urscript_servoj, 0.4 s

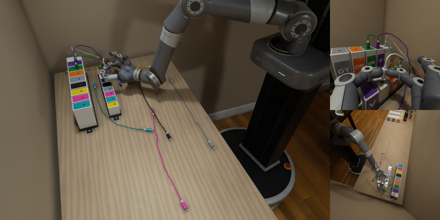R joints 32 73 -2 89 43 -83 108, 684 -512 96, 64 -77 -5, -77 -64 3, 5, tips 0 -17 157, 30 95 176, 0 12 159, -30 95 176. Torso joints 835. Base. Camera 929 532 813, -35 -62 -70, -87 50 0
servoj([0.5618, 1.2801, -0.0337, 1.5567, 0.7422, -1.4454, 1.8863])
rq_move(247)
set_thumb([0.000, -0.017, 0.157])
set_index([0.030, 0.095, 0.176])
set_middle([0.000, 0.012, 0.159])
set_ring([-0.030, 0.095, 0.176])
set_torso([0.835])
set_base([0.000, 0.000, 0.0000])

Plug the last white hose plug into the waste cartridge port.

servoj([0.5633, 1.2891, -0.0339, 1.5487, 0.7400, -1.4439, 1.8872])
rq_move(255)
set_thumb([0.000, 0.003, 0.143])
set_middle([0.000, -0.020, 0.134])
set_base([0.000, 0.000, 0.0001])
